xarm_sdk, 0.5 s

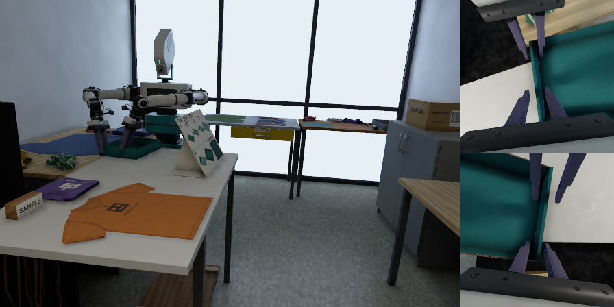R 615 -173 30, 17 24 -96, 98 -12 14, 36. L 630 -49 61, 12 -33 -94, -98 12 -17, 40. Base. Camera 2278 708 480, -96 -11 -24, -12 99 4
right.set_servo_cartesian([614.9, -173.2, 29.5, 171.5, -14.8, 85.1])
right.set_gripper_position(237)
left.set_servo_cartesian([630.0, -48.8, 61.2, -169.7, -17.9, -100.4])
left.set_gripper_position(264)
base.move(0.0, 0.0, 0.0)

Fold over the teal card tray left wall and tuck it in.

right.set_servo_cartesian([614.6, -173.2, 29.5, 171.4, -14.8, 85.2])
left.set_servo_cartesian([630.0, -48.9, 74.4, -169.7, -17.8, -100.4])
base.move(-0.1, 0.0, 0.0)
